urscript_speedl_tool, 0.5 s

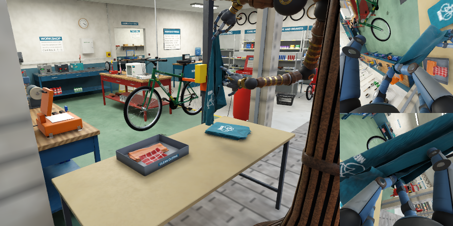R 427 296 1768, -38 9 92, 87 -32 39, 0, tips 0 -10 182, 115 0 177, 0 8 183, -115 0 177. L 357 -72 1801, -44 71 55, 80 58 -11, 1, tips 0 7 178, 115 0 177, 4 -13 179, -115 0 177. Base. Camera 789, -1 29 96, 100 3 0

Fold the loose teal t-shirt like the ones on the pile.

speedl(in_tool([0.024, 0.029, -0.002, 0.46, 0.20, -0.06]), a=5) # right
rq_move(255) # right
set_thumb([0.000, 0.000, 0.000]) # right
set_index([0.000, 0.000, 0.000]) # right
set_middle([0.000, 0.000, 0.000]) # right
set_ring([0.000, 0.000, 0.000]) # right
speedl(in_tool([-0.056, -0.033, 0.001, -0.07, 0.11, 0.18]), a=5) # left
rq_move(254) # left
set_thumb([0.000, 0.000, 0.000]) # left
set_index([0.000, 0.000, 0.000]) # left
set_middle([0.000, 0.000, 0.000]) # left
set_ring([0.000, 0.000, 0.000]) # left
set_base([0.000, 0.000, 0.000])
